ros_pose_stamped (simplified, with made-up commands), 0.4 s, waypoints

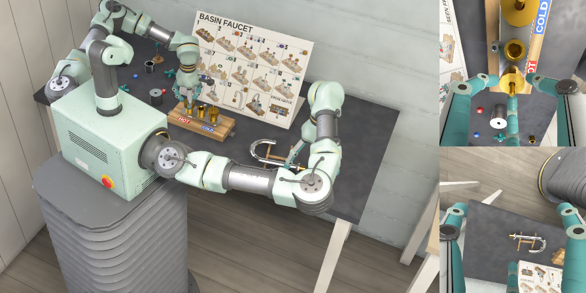R 376 -455 1107, 0 0 -100, 0 100 0, 142, tips 0 -82 147, 71 41 147, -71 41 147. L 505 125 936, 0 0 -100, -69 -72 0, 43, tips 0 32 147, 25 -19 146, -21 -14 145. Base. Camera -656 -847 2205, 58 41 -71, 60 -80 3
right_pose: {position: {x: 0.3758, y: -0.4551, z: 1.1071}, orientation: {x: 0.000, y: -1.000, z: 0.000, w: 0.001}}
right_gripper: {position: 0.1421}
right_thumb: {thumb_x: 0.0000, thumb_y: -0.0819, thumb_z: 0.1467}
right_index: {index_x: 0.0707, index_y: 0.0408, index_z: 0.1467}
right_middle: {middle_x: -0.0707, middle_y: 0.0408, middle_z: 0.1467}
left_pose: {position: {x: 0.5046, y: 0.1255, z: 0.9360}, orientation: {x: -0.927, y: 0.375, z: 0.002, w: 0.001}}
left_gripper: {position: 0.0430}
left_thumb: {thumb_x: 0.0000, thumb_y: 0.0318, thumb_z: 0.1465}
left_index: {index_x: 0.0248, index_y: -0.0191, index_z: 0.1463}
left_middle: {middle_x: -0.0214, middle_y: -0.0136, middle_z: 0.1451}
base: {forward: 0.0000, left: 0.0000, turn_left: 0.000}

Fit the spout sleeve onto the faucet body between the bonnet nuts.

right_pose: {position: {x: 0.3755, y: -0.4558, z: 1.1069}, orientation: {x: 0.000, y: -1.000, z: 0.000, w: 0.001}}
right_thumb: {thumb_x: 0.0000, thumb_y: -0.0818, thumb_z: 0.1467}
left_pose: {position: {x: 0.4807, y: 0.1977, z: 0.9745}, orientation: {x: -0.927, y: 0.375, z: -0.001, w: -0.003}}
left_gripper: {position: 0.0549}
left_thumb: {thumb_x: 0.0000, thumb_y: 0.0352, thumb_z: 0.1465}
left_index: {index_x: 0.0310, index_y: -0.0190, index_z: 0.1463}
left_middle: {middle_x: -0.0304, middle_y: -0.0176, middle_z: 0.1461}
base: {forward: 0.0001, left: 0.0002, turn_left: 0.000}
